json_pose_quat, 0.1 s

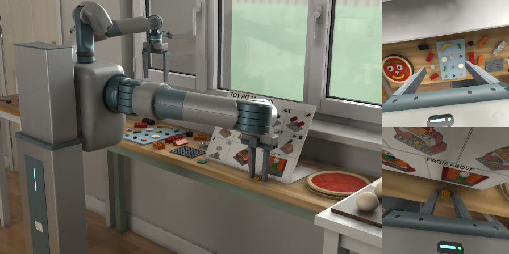R 446 -482 14, 0 0 -100, 4 -100 0, 46. L 639 274 267, 0 0 -100, 0 -100 0, 128. Base. Camera -1018 -1534 692, 70 67 -26, 69 -72 0
{"right": {"position": [0.446, -0.482, 0.014], "rotation": [0.000, -1.000, -0.021, -0.001], "gripper": 0.046}, "left": {"position": [0.639, 0.274, 0.267], "rotation": [0.000, -1.000, 0.000, 0.001], "gripper": 0.128}, "base": [0.000, 0.000, 0.000]}

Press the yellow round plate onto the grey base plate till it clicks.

{"right": {"gripper": 0.019}}
